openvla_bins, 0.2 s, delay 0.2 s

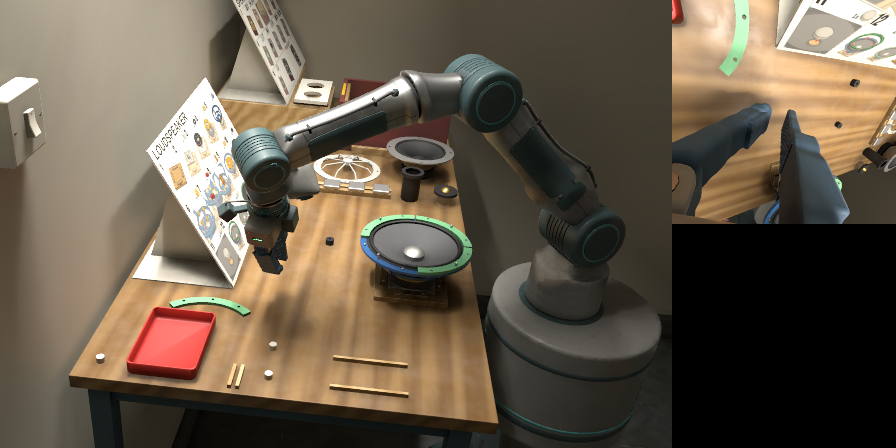R -105 58 1263, 4 63 78, 26 -76 60, 18. Base. Camera 762, 8 -87 -49

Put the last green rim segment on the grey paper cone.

97 142 129 128 121 124 50 128 128 128
